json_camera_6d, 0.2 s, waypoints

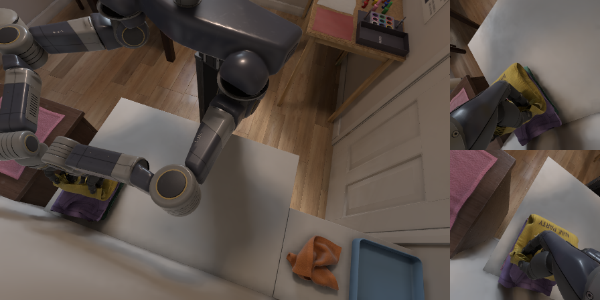R -557 100 698, -36 79 49, 28 -41 87, 2, tips 15 39 123, 21 56 126, 4 56 125, -13 51 121, -27 52 109. L -436 129 694, -35 81 47, -6 48 -88, 2, tips 15 -38 125, 21 -55 127, 3 -55 126, -12 -48 122, -27 -49 109. Base. Camera 1615, 7 -41 -91
{"right": {"position": [-0.557, 0.100, 0.698], "rotation": [-0.892, -0.446, 0.074, 0.279, -0.415, 0.866], "gripper": 0.002, "thumb": [0.015, 0.039, 0.123], "index": [0.021, 0.056, 0.126], "middle": [0.004, 0.056, 0.125], "ring": [-0.013, 0.051, 0.121], "little": [-0.027, 0.052, 0.109]}, "left": {"position": [-0.436, 0.129, 0.694], "rotation": [0.934, 0.339, 0.115, -0.065, 0.476, -0.877], "gripper": 0.002, "thumb": [0.015, -0.038, 0.125], "index": [0.021, -0.055, 0.127], "middle": [0.003, -0.055, 0.126], "ring": [-0.012, -0.048, 0.122], "little": [-0.027, -0.049, 0.109]}, "base": [0.000, 0.000, 0.000]}

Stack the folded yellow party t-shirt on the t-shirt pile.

{"right": {"position": [-0.558, 0.109, 0.706], "rotation": [-0.893, -0.444, 0.073, 0.291, -0.446, 0.846], "gripper": 0.000, "thumb": [0.016, 0.054, 0.118], "index": [0.020, 0.047, 0.122], "middle": [0.004, 0.052, 0.123], "ring": [-0.013, 0.050, 0.121], "little": [-0.027, 0.052, 0.109]}, "left": {"position": [-0.438, 0.138, 0.702], "rotation": [0.934, 0.335, 0.124, -0.071, 0.514, -0.855], "gripper": 0.000, "thumb": [0.017, -0.058, 0.118], "index": [0.020, -0.041, 0.122], "middle": [0.004, -0.048, 0.123], "ring": [-0.013, -0.047, 0.122], "little": [-0.027, -0.050, 0.109]}, "base": [0.000, 0.000, 0.000]}
